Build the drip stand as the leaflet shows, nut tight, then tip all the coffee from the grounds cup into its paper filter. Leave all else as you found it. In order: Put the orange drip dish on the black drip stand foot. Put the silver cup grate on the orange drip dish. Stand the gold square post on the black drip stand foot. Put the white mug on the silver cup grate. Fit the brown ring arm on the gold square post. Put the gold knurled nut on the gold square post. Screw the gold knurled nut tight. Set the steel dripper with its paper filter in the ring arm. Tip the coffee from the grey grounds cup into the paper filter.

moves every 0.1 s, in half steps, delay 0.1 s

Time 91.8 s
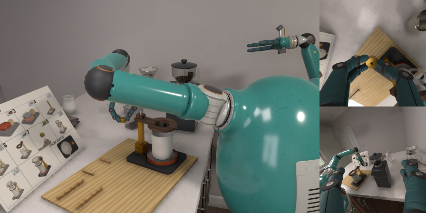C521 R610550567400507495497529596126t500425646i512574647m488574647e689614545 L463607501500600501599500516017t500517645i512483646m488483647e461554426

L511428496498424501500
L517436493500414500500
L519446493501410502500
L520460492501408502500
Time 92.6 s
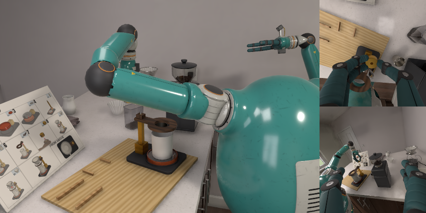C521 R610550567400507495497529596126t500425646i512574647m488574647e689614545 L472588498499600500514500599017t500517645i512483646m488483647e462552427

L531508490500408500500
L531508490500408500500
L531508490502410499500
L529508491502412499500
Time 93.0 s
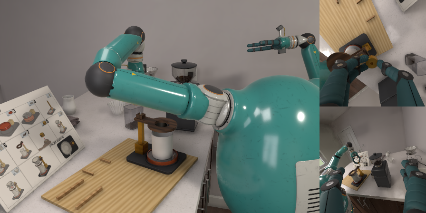C521 R610550567400507495497529596126t500425646i512574647m488574647e689614545 L478590495500600500448500585017t500517645i512483646m488483647e462552426

L525506492500428500500
L517504495500450500500
L507502497500472500500
L502500499
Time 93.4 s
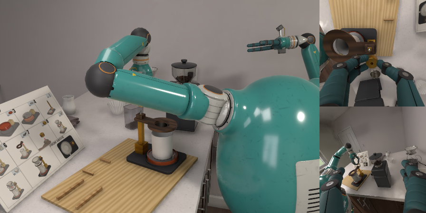C521 R610550567400507495497529596126t500425646i512574647m488574647e689614545 L483591494499600500416499554017t500517645i512483646m488483647e462552425

hold
hold
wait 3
L500500494
L497502488
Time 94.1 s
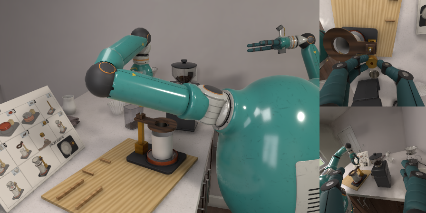C521 R610550567400507495497529596126t500425646i512574647m488574647e689614545 L483591494500600500414500550017t500517645i512483646m488483647e462552425

L494504479501500497500
L492506473
L494508479501500497500
L498510490
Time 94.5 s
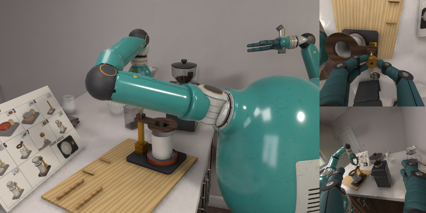C521 R610550567400507495497529596126t500425646i512574647m488574647e689614545 L482592490501600500414500550017t500517645i512483646m488483647e464552420

L499508496
hold
hold
hold
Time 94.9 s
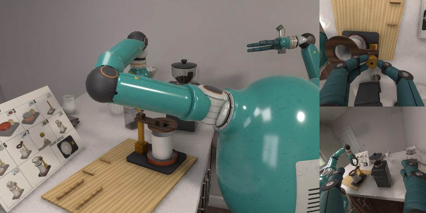C521 R610550567400507495497529596126t500425646i512574647m488574647e689614545 L482593488501600501414501551017t500517645i512483646m488483647e465553418

L500500500
L501502502
L501506502
L500508500
L500510500
L500510500
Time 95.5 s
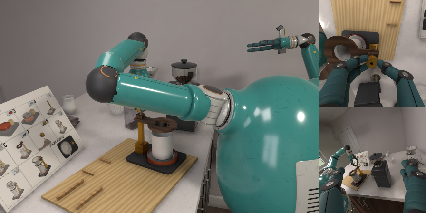C521 R610550567400507495497529596126t500425646i512574647m488574647e689614545 L482594489501600501414501550017t500517645i512483646m488483647e465553418

L500512500
L500512500
L500500500
hold
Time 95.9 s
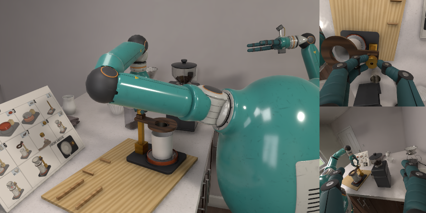C521 R610550567400507495497529596126t500425646i512574647m488574647e689614545 L482596489501600501414501550017t500517645i512483646m488483646e465553417

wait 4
Lt500489496m500510497
Lt500495499i500504499m500505499
Lt500501500i500499500m500499500
Lt500502500i500498500m500498500
Lt500503500i500497500m500497500
Lt500503500i500496500m500496500
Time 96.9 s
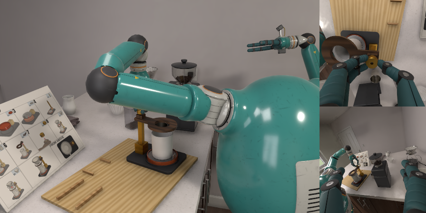C521 R610550567400507495497529596126t500425646i512574647m488574647e689614545 L482596489501600501414501550020t500519646i512481646m488482647e465553417

hold
Lt500502500
Lt500502500
L502500499500474500500
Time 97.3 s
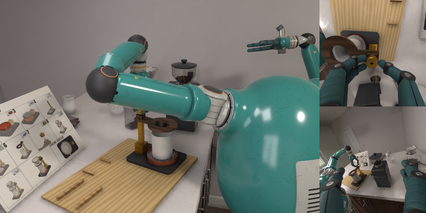C521 R610550567400507495497529596126t500425646i512574647m488574647e689614545 L482596489501600501414501550026t500522646i512478646m488478647e465553417

L506500498500432500500
L506498498500408500500
L504498500500402500500
L503500501500400500500
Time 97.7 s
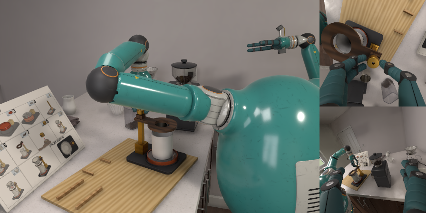C521 R610550567400507495497529596126t500425646i512574647m488574647e689614545 L482596488501600501401501510029t500524646i512478646m488478647e465552417

L500500500500398500500
L500500500499400498500
L500500500499400498500m500501500
L500500500498426501500i500504501m500505500e497504503
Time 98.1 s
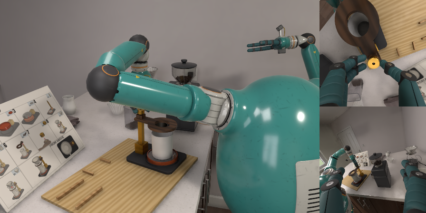C521 R610550567400507495497529596126t500425646i512574647m488574647e689614545 L483596488501600501420502440029t500524646i512478646m488478647e465552417

L500500500498466501500
L500500500500492500500i500505500m500505500
Li500506500m500505500
Lt500496499i500503499m500502499
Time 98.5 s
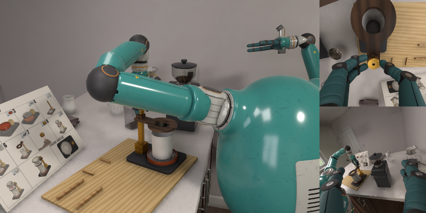C521 R610550567400507495497529596126t500425646i512574647m488574647e689614545 L483596488501600501445501416025t500524646i512481647m488482647e465552417

Lt500491497i500505498m500505498
Lt500489496i500505497m500506497
Lt500495498i500502499m500504498
L500500500500530500500t500495499i500502500m500507498
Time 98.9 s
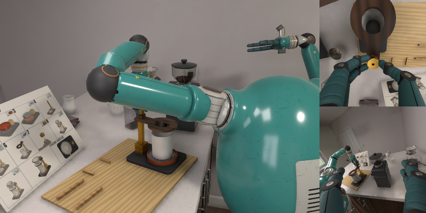C521 R610550567400507495497529596126t500425646i512574647m488574647e689614545 L483596488501600501445501417019t500521645i512486645m488483647e465552417

L500500500500578500500t500494499i500503500m500508498
L500500500502608499500t500492498i500504499m500509497
L500500500502616499500
L500500500501616502500t500491497i500504498m500509497
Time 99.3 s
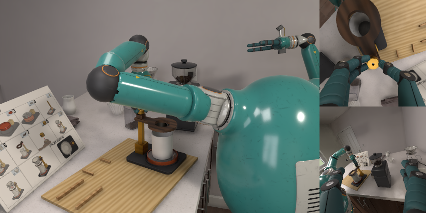C521 R610550567400507495497529596126t500425646i512574647m488574647e689614545 L483596488501600501412502452018t500521645i512486646m488484646e465552417

L501500502501618502500t500490497i500505498m500510497
L501500502500618500500t500488496i500506498m500511496e495506504
L500500500502616499500
L502500499502618499500
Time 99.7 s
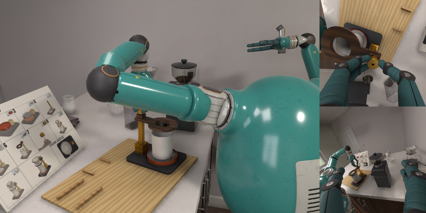C521 R610550567400507495497529596126t500425646i512574647m488574647e689614545 L482596488501600501407501537018t500520645i512487645m488484646e465552417

L502500499500618500500
L503500501500618500500
L503500501502618499500
L504500499502618499500
